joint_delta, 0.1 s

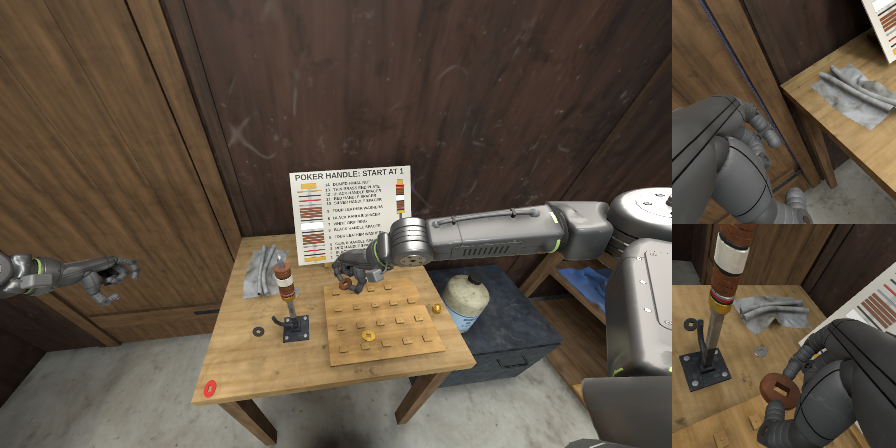R joints 106 56 -118 126 69 -36 53, 445 -104 186, -13 22 -97, 85 52 1, 13, tips 14 21 91, 14 55 92, 5 38 53, -8 36 47, -18 35 43. L joints 84 79 -89 93 110 -49 -3, 523 370 202, -9 -33 -94, -97 25 0, 25, tips 13 -13 91, 14 -65 92, 5 -36 62, -8 -33 56, -18 -33 50. Torso joints 719. Base. Camera 138 -17 622, 76 -16 -62, -21 -98 0

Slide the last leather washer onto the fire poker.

R510436568527409374757487t500503498i501493497m500500501r500500500l500500500 L500500500500501500499501t500500500i500500500m500499500r500500500l500500500 B500500500
